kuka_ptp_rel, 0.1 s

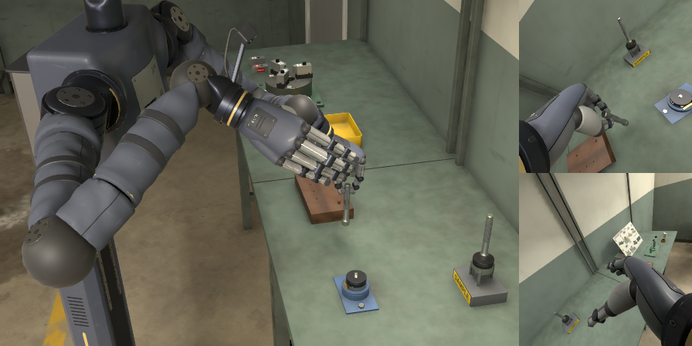R joints 73 70 -45 138 -130 87 -54, 509 -250 506, 63 50 -60, 64 -77 3, 96, tips 15 -12 123, 21 106 124, 4 106 125, -13 107 122, -28 104 102. L joints 32 27 -47 117 9 -101 64, 501 137 174, 0 1 -100, -96 -27 0, 2, tips 15 -34 124, 16 -57 126, 7 -45 63, -10 -42 56, -22 -42 51. Torso joints 862. Base. Camera 634 -1154 1023, -21 82 -53, 97 22 -5

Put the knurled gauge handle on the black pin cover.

R: PTP_REL {A1 -0.10, A2 0.05, A3 -0.03, A4 0.07, A5 -0.10, A6 -0.06, A7 0.07}
L: PTP_REL {A1 1.37, A2 -2.48, A3 -1.52, A4 -1.97, A5 -0.58, A6 -0.10, A7 -0.15}
L: GRIP(0.0)
